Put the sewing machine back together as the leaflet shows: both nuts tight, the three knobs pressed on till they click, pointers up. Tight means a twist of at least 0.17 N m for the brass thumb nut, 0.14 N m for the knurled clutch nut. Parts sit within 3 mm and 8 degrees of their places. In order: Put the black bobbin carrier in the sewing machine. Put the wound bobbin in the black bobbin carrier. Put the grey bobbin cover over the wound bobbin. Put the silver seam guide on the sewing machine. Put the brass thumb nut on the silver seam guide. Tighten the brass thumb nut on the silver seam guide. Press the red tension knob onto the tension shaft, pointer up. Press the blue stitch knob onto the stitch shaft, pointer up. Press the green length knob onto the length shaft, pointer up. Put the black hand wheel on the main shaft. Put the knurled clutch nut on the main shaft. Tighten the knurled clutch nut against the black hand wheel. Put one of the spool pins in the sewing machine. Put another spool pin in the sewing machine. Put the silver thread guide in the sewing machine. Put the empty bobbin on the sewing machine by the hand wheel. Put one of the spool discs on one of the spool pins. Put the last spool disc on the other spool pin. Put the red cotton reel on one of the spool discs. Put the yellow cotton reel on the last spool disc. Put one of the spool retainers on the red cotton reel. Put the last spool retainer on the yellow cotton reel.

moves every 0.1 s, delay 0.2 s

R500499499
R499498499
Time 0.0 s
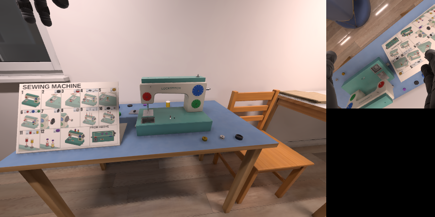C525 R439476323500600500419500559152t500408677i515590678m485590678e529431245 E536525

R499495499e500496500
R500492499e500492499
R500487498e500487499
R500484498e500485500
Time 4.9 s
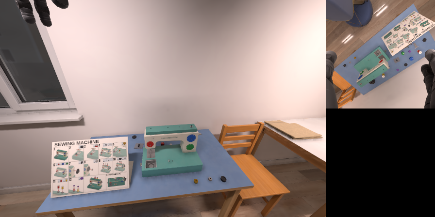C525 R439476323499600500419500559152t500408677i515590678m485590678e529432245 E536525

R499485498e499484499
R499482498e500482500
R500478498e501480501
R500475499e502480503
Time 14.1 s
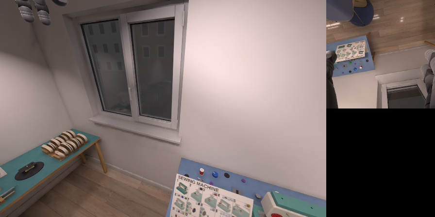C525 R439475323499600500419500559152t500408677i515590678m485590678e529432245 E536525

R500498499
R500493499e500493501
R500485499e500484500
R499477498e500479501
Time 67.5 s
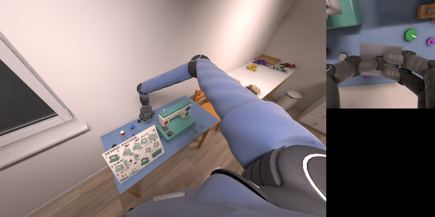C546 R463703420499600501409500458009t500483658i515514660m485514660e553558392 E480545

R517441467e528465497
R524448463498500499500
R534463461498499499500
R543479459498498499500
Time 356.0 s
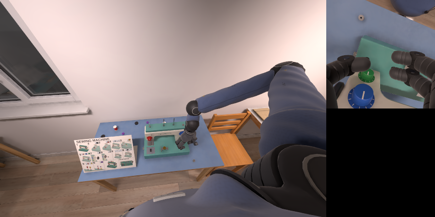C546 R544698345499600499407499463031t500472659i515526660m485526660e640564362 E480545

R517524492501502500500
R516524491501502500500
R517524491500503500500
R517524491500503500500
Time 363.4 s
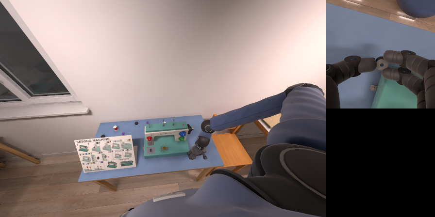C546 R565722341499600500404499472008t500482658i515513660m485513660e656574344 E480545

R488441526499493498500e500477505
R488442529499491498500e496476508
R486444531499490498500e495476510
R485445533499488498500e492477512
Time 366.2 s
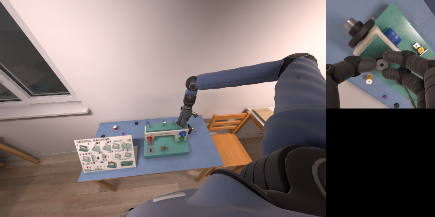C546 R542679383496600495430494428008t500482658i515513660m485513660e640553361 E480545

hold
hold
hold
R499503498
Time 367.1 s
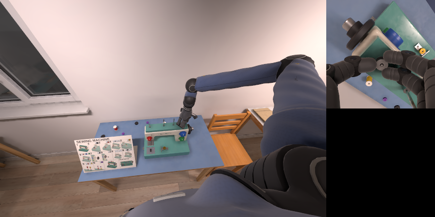C546 R542683383496600495430494429008t500482658i515513659m485513659e640555362 E480545

Rt500501500i500499500m500499500
Rt500499500i500501500m500501500
Rt500498500i500502500m500502500
Rt500497500i500503500m500504500
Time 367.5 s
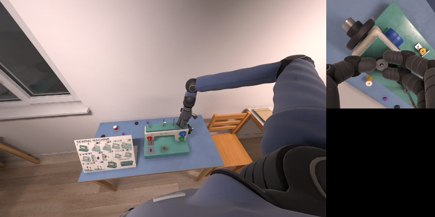C546 R542683383496600495430494429009t500482658i515513660m485513660e640555362 E480545

Rt500495500i500504500m500505500
Rt500494500i500509500m500510500
R499498498t500496500m500508500
Ri500505500m500505500
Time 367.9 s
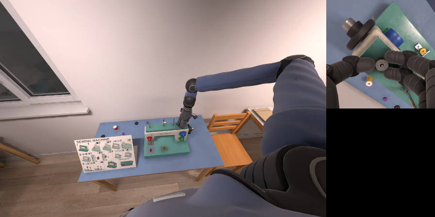C546 R542683383496600495430494429017t500478658i515517660m485517660e640555362 E480545

hold
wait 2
R499497499
R500487499
R500476500
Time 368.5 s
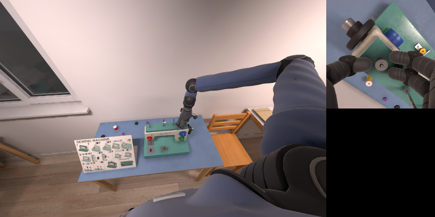C546 R542683383496600495430494429027t500474658i515523660m485524660e640555362 E480545

R500470500e506487495
R500471499e504486496
R500481500
hold
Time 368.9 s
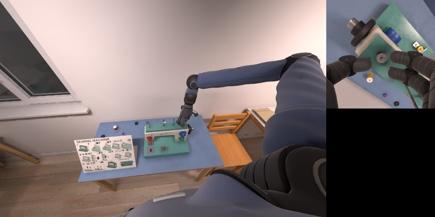C546 R542673384496600495430494429027t500474658i515523660m485524660e642550360 E480545

hold
hold
hold
hold
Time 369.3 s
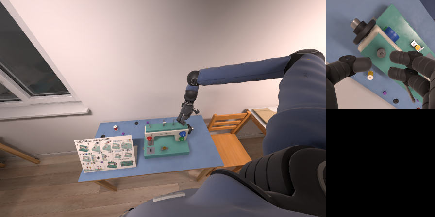C546 R542670384496600495430494429027t500474658i515523660m485524660e642549360 E480545

R499498497
hold
hold
hold
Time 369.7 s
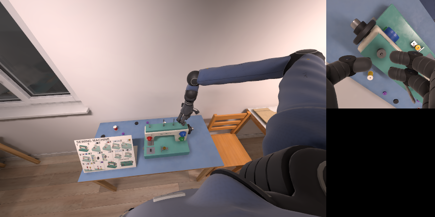C546 R542670384496600495430494429027t500474658i515523660m485524660e642549360 E480545

R500487499t500492500i500509500m500508500
R499474500t500488503i500513503m500513503
R495462501t500489503
R490454502
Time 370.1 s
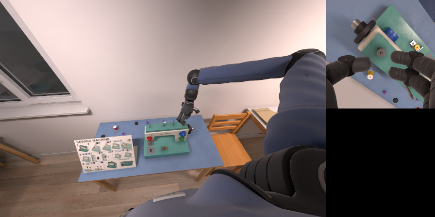C546 R542665384496600495430494428039t500468659i515530661m485530660e643547359 E480545

R481454504500501499500e487478508
R470461507500502499500e476475516
R456474511501503499500e460469525
R447488514501504499500e450464529
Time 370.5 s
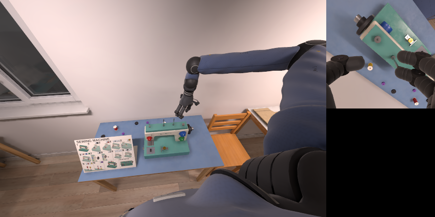C546 R534647386496600496429494430052t500462661i515536663m485536663e637538363 E480545

R443501519501505499500e443475531
R442511522501506499500e441494531
R443521522502507500500e443508529
R446528522502507500500e446516526
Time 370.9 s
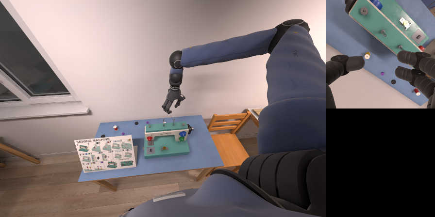C546 R512647395498600497424496435052t500462661i515536663m485536663e613527376 E480545

R449534522502507500500e447521523
R451539521502507500500e448525520
R452541520503506500500
R454543519503505500500
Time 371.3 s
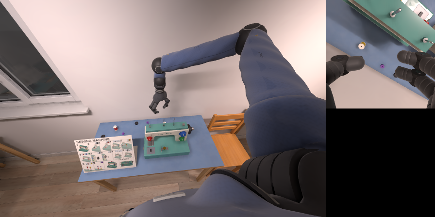C546 R489662405499600498418498443052t500462661i515536663m485536663e587535386 E480545

R456545518503505501500
R458547518503505501500e455536508
R459547518502504501500e452534506
R459547519502504501500e450535503
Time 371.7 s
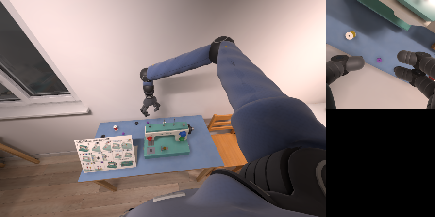C546 R471681414500600500414500450052t500462661i515536663m485536663e565548391 E480545

R458548520503503501500
R459548520503502500500
R460547521502502500500
R460548521502502501500
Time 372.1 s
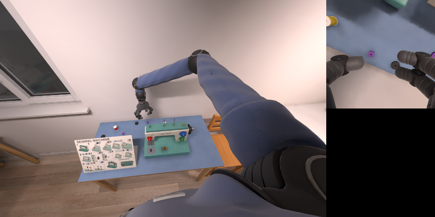C546 R453702423500600501411501454052t500462661i515536663m485536663e542563391 E480545

R462547520502502501500
R464546520
R469543517
R475538514
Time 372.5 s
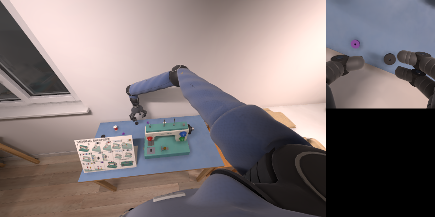C546 R436723432500600501410501456052t500462661i515536663m485536663e518581385 E480545

R484530510503501500500
R492523505
R498512502502500501500
R501504500
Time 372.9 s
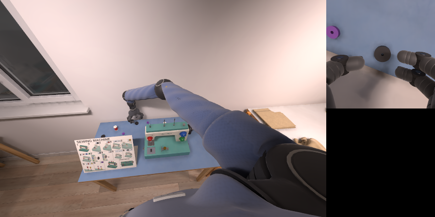C546 R428736437500600503410502457052t500462661i515536663m485536663e502594376 E480545

hold
hold
hold
hold
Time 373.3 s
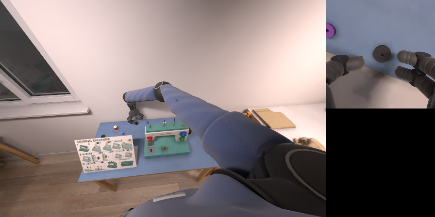C546 R428738438499600503410501456052t500462661i515536663m485536663e502595376 E480545

R501499499
hold
hold
hold
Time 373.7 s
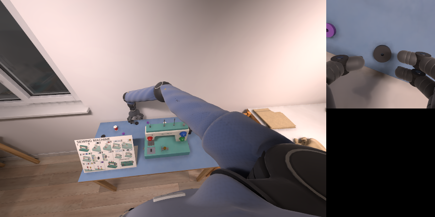C546 R428738438499600503410501456052t500462661i515536663m485536663e502595376 E480545

R498511499
R495522500
R495526499
R498521499
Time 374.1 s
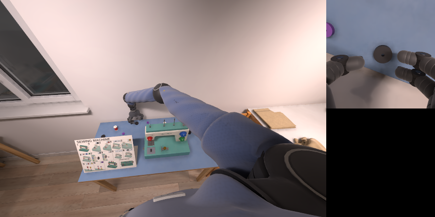C546 R427743438499600503410501456052t500462661i515536663m485536663e497600372 E480545

R500515498
R501508498
R501503498
hold
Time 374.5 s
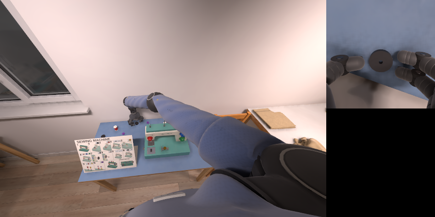C546 R427751439499600503410501456052t500462661i515536662m485536663e491607365 E480545

hold
R502500497t500505497i500496498m500496497
R502499497t500506497i500495498m500495497
Rt500505498m500495498
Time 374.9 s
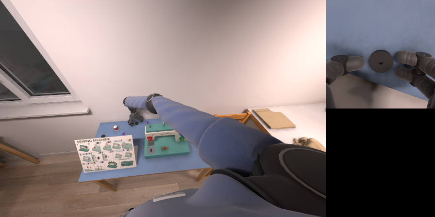C546 R427751439499600503410501456050t500463661i515536662m485536662e490608365 E480545

Ri500496499m500495499
Ri500495500m500495500
Rt500505500i500495500m500495500
Rt500506500i500495500m500495500
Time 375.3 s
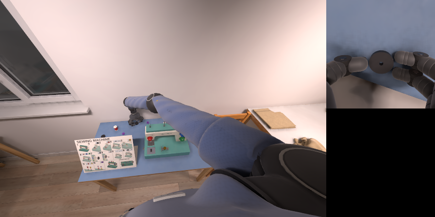C546 R427751439499600503410501456039t500468659i515530660m485529660e491608365 E480545

Ri500495500m500495500
Rt500498500i500495500m500500501
Rt500499499i500499499m500499499
Rt500502498i500498498m500498498
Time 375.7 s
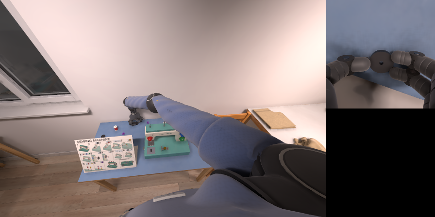C546 R427751439499600504410501456032t500471659i515525661m485526661e491607366 E480545

Ri500500499
R501497497t500504499i500498499m500497499
R501495497i500498500
R502494497t500504499m500496499
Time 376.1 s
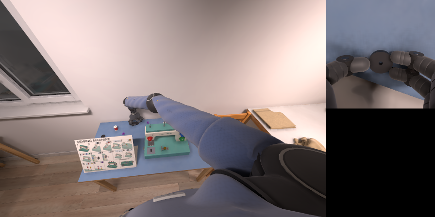C546 R427751439499600503410501456032t500471658i515525660m485526660e491607366 E480545

R502492498i500497499
R501490498t500504499m500495499
R500488497i500496499
R500488497
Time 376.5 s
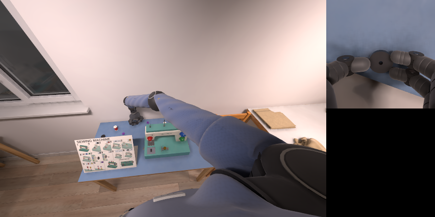C546 R427748439499600504410501456031t500472658i515525660m485525660e494605368 E480545

R501490498t500505498
R501493498
hold
hold
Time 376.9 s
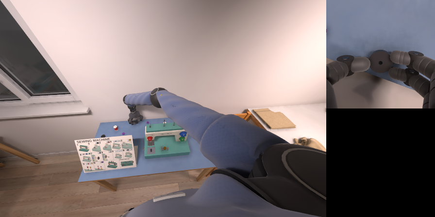C546 R427744439499600504410501456031t500471659i515525660m485525660e497601371 E480545

hold
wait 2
R501498497
hold
hold
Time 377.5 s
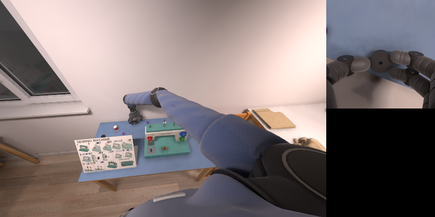C546 R427744438499600504410501456031t500471659i515525660m485525660e497601371 E480545

hold
R502488495
R504477491
R508464486500499499500i500496498m500495498e526470520
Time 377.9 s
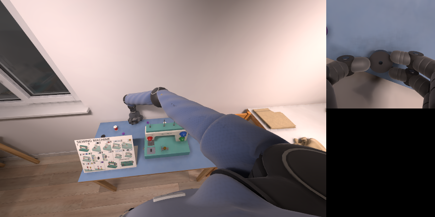C546 R427743438499600503410501456031t500471659i515525660m485525660e499600373 E480545

R511456478t500506498e532463523
R514447473500498500500
R517444469499498500500
R519442467498498500500
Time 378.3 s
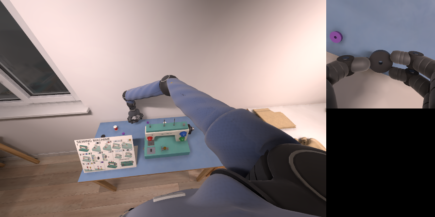C546 R432725429500600505411502455031t500472659i515525660m485525660e516583384 E480545

R520443466498497499500e535463513
R521444467499497499500e533463510
R521443467499497499500e533462507
R524444469498496499500e531464506
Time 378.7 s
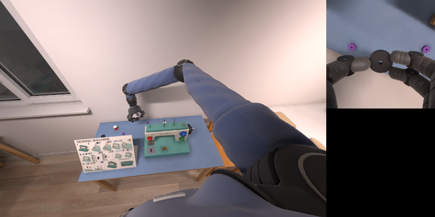C546 R440701415499600505413502451031t500472659i515525660m485525660e534566390 E480545

R526444471498495499500e534466504
R530445473498494499500e536468501
R533443477498493499500e537464500
R538448479498491498500e539465497
